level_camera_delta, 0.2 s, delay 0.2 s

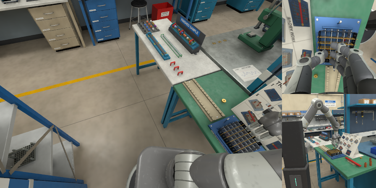R 616 687 241, 0 100 0, -93 0 -36, 3, tips 0 -14 176, 30 13 178, 0 12 178, -30 13 178. Base. Camera 816, 0 81 58, 100 0 0

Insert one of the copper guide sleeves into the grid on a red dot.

R498499499500500500501t500499500i500500500m500500500r500500500 B500500500
